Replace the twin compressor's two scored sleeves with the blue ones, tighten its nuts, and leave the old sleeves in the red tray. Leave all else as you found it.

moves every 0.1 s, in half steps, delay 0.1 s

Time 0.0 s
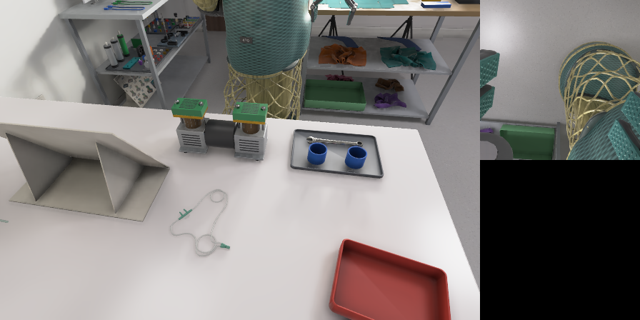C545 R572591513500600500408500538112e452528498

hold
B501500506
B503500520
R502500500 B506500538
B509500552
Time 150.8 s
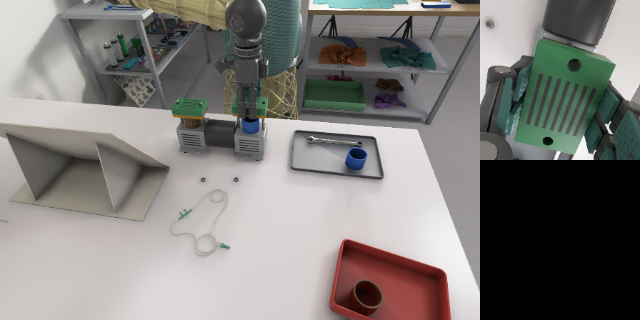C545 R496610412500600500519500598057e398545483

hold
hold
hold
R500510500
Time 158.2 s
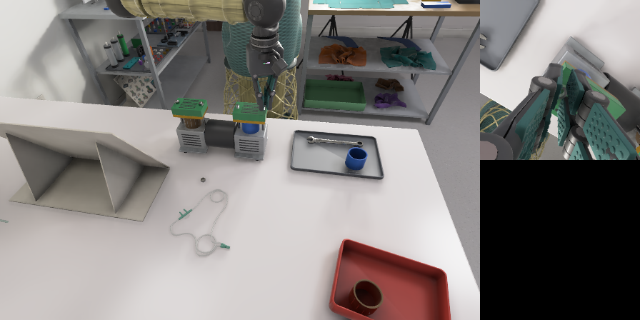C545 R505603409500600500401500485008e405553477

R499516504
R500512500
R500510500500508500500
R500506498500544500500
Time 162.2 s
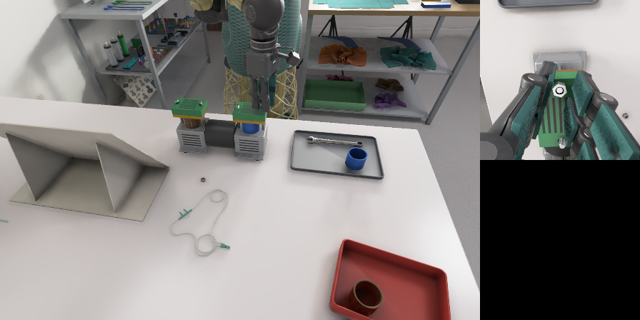C545 R505606410500600500450500413020e435503498

R500500502500416500500
R498502498500396502500
R500502500500394502500
R502500500500394500500
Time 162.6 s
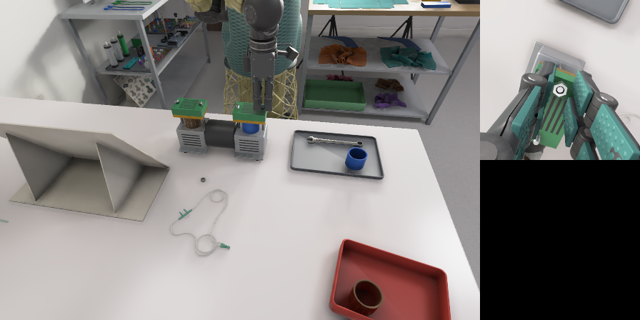C545 R505606410500600500511500401020e425511493

R500502500500396500500
R500502500500396500500
R502502500500394502500
R502502500500394502500
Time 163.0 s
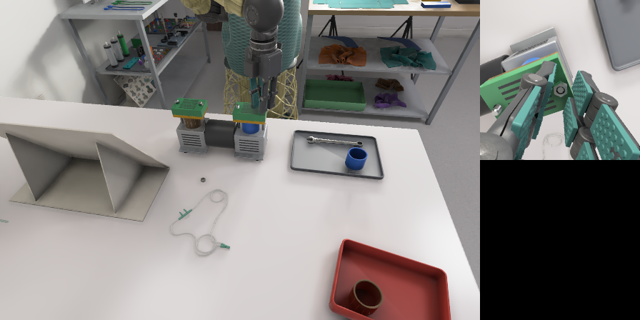C545 R505606410500600500579500439020e417521488

R500502500500394500500
R500502500500394500500
R500500502500394500500
R502500502500396502500
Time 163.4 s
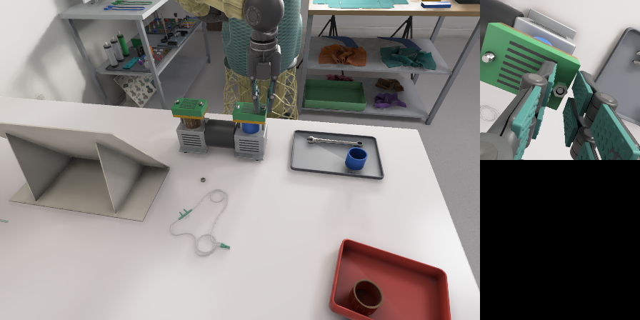C545 R505606410500600500599500515020e412530485

R500502500500396502500
R500502500502394500500
R500502500502394500500
R502502500500396500500
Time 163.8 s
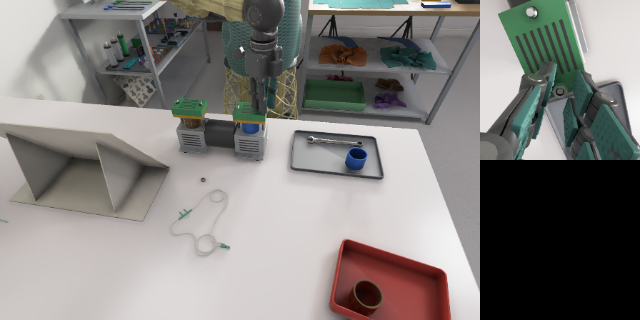C545 R505606411500600500558500582020e408538482

R502500500500396500500
R500500500500394502500
R500502500500394502500
R502500500500394500500
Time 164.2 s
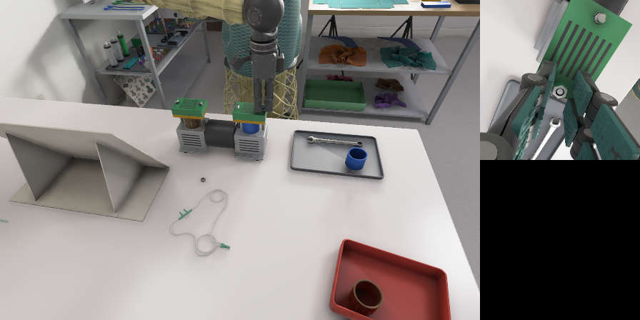C545 R505606410500600500481500598020e406544479

R500502500500396500500
R500502500500398500500
R500502502500400500500
R500500500500398502500
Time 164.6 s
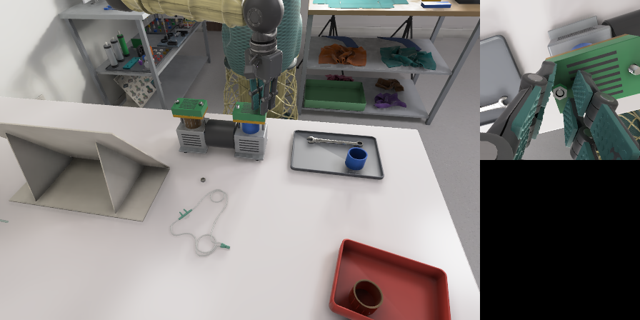C545 R505606410500600500417500556020e405551478

R502500500500402502500
R502500500500434500500
R502500500500474500500
R500500502
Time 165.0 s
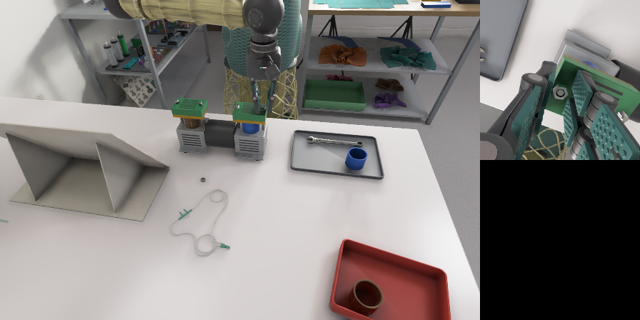C545 R505606410500600500400500501020e404554477

hold
hold
R500500500500500500480
hold
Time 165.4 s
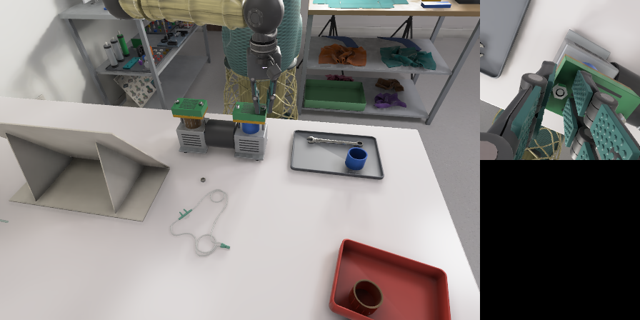C545 R505606411500600500400500500020e404554477

hold
hold
R500500500500504500500
R500500500500536500500
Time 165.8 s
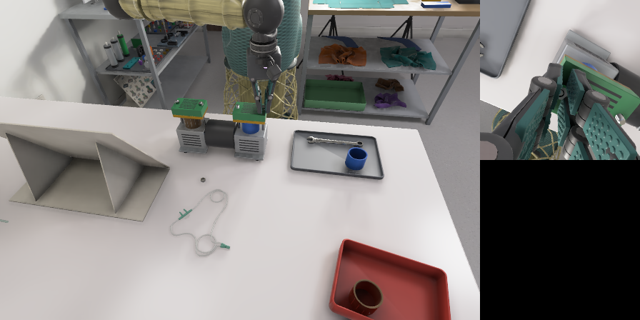C545 R505606410500600500400500501008e404554477

R500500500500576500500e501488504
R500500500500596500500
R500500500500602500500
R500500500500602500500
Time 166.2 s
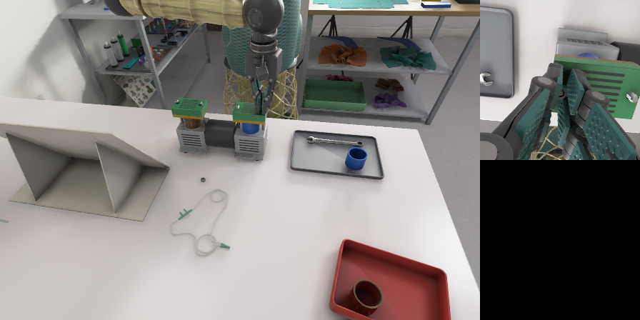C545 R505607410500600500416500555008e405549478

R500498500500600500500
R500498500500602500500
R500498500500602500500
R500498500498602500500
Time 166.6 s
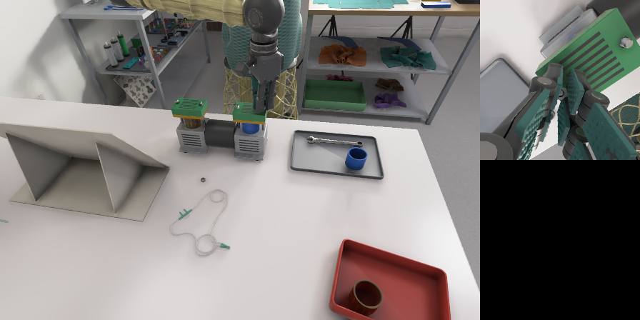C545 R505607410500600500478500598008e407543480

R500498500498604500500
R500498500500602500500
R500498500500604500500
R500498500500606500500e510470512
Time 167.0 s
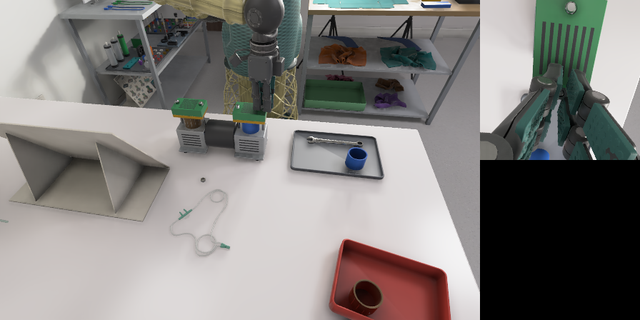C545 R505607411500600500554500584008e409536482

R500498500500606500500
R500498500498608500500
R500498500498608500500
R500498500500608500500
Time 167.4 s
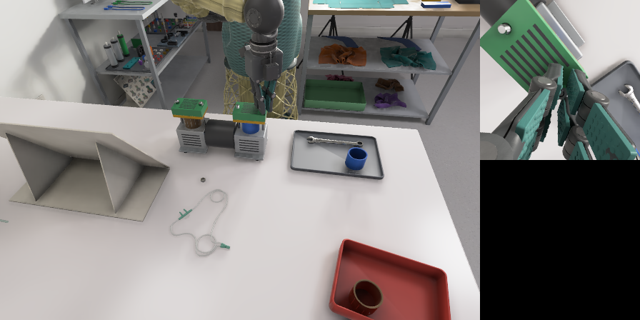C545 R505607411500600500598500519008e413528485

R500498500500606500500
R500498500500606500500
R500498500500608500500
R500496500500608500500
